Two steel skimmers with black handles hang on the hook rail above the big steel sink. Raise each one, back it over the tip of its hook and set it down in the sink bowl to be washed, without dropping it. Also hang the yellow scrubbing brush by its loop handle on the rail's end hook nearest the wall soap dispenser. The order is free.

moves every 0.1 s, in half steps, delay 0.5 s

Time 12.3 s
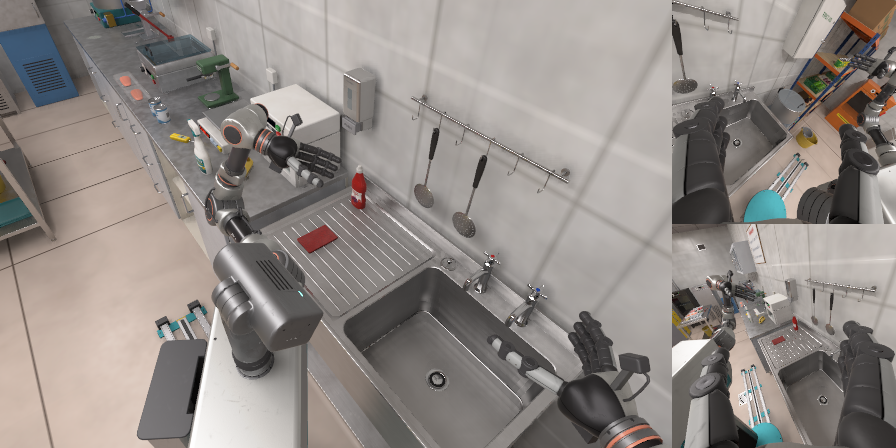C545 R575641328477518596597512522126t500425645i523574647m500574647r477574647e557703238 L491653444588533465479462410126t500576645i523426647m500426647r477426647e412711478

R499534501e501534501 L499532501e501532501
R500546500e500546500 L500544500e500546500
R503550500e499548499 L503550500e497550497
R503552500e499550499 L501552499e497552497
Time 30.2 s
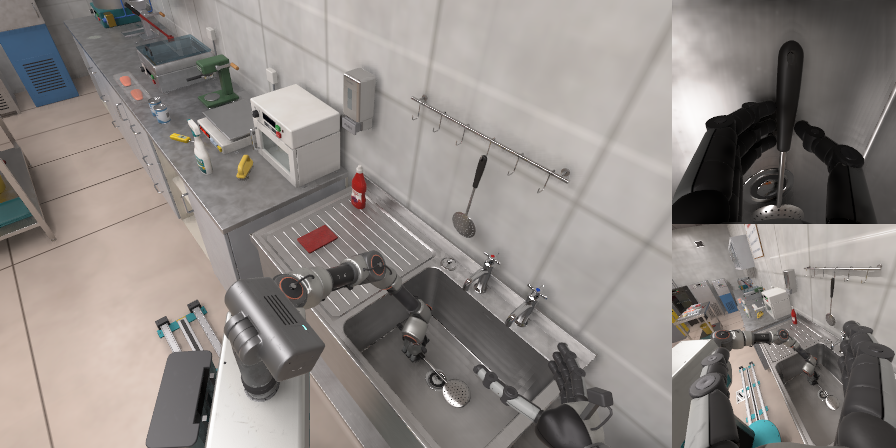C545 R576664327477518596597512522126t500425645i523574647m500574647r477574647e557726238 L578885454519596518579474555021t500522645i523482647m500483647r477485646e522761461

Lm500493500r500492500
Lt500501500r500492501
L497500500m500496501
L497478500i500499501m500497502
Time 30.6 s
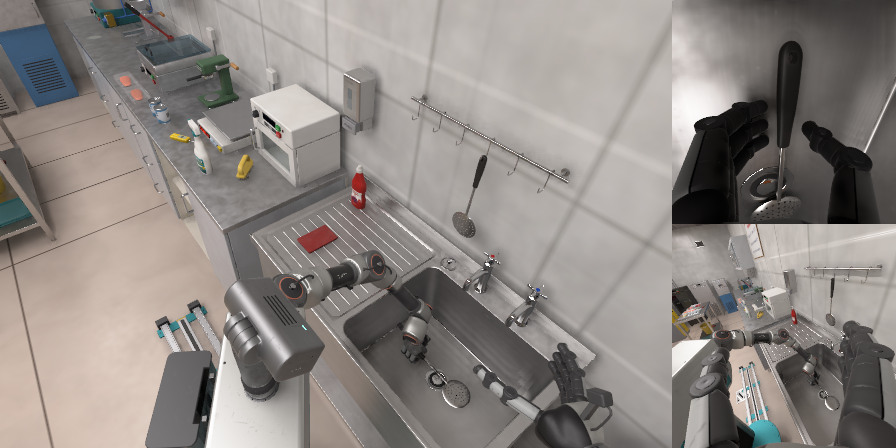C545 R575664327477518596597512522126t500425645i523574647m500574647r477574647e557726238 L579884454520596518579474555041t500531645i523472647m500473646r477474646e522761461

L500448500i500502501
L503418500i500504501m500504501r500502501e498434538
L503402497503502500500m500505500r500504500
L507396495507508501500
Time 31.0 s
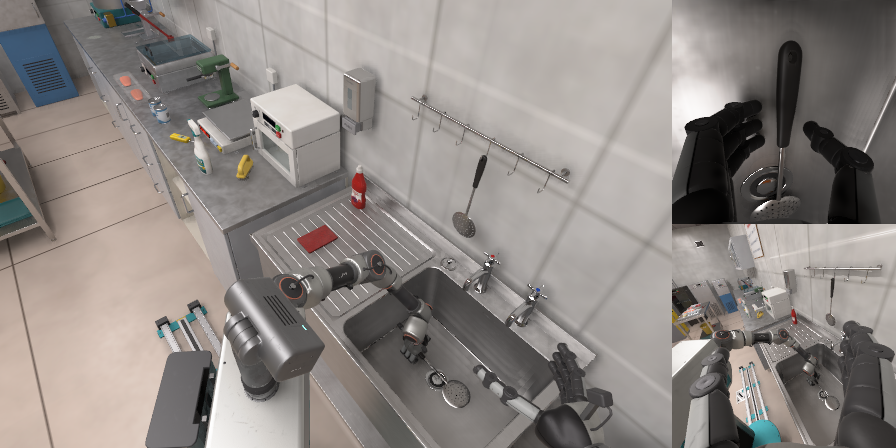C545 R575664327477518596597512522126t500425645i523574647m500574647r477574647e557726238 L579884454520596518579474555047t500532645i523466646m500467645r477470645e522760461

L515394492512512505500
L517394491516516506500r500502500
L515394492516516506500e502438513
L514394497516516506500e502438510
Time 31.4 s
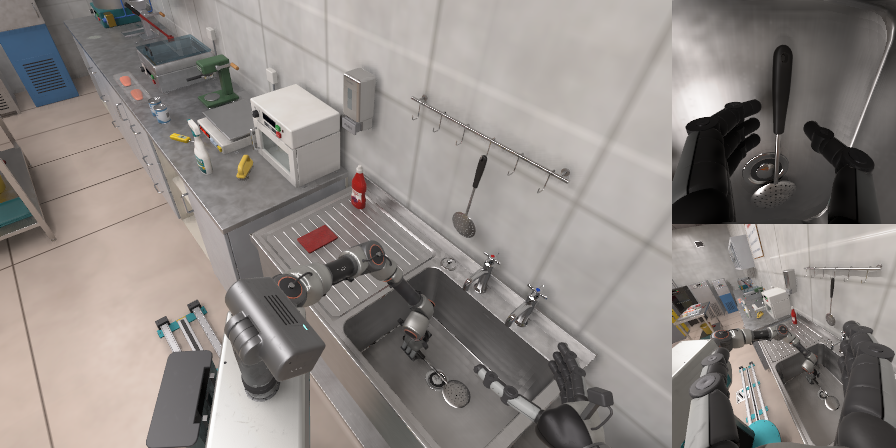C545 R576664327477518596597512522126t500425645i523574647m500574647r477574647e557726238 L579874454520596518579473555050t500533645i523467647m500464647r477464647e521752467

L514394497517516508500e502442507
L514394499520516508500e502446504
L511394502520516508500e502442504
L511394502520516508500
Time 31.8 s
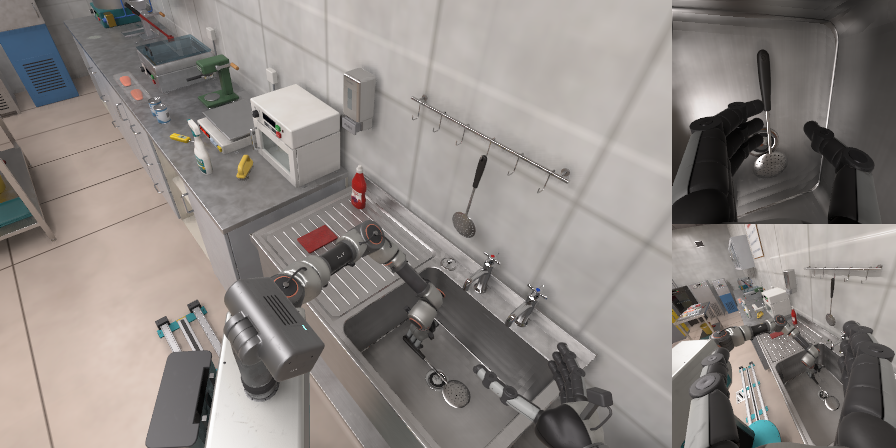C545 R575664327477518596597512522126t500425645i523574647m500574647r477574647e557726238 L581851453520595524584471546047t500533645i523469647m500468647r477468647e520738473

L510394504522516509500
L510392507523518507500
L509394508523518507500
L508394510526518507500e497442494
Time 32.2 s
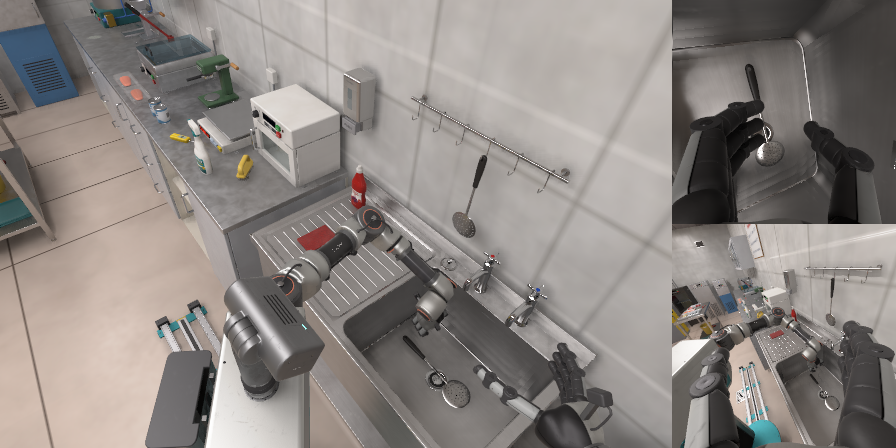C545 R575664327477518596597512522126t500425645i523574647m500574647r477574647e557726238 L584827453520592533590469531047t500533645i523469647m500468647r477469647e520725475

L506394511526518507500
L505394513526516507500
L505394515529516507500
L502396518530518506500
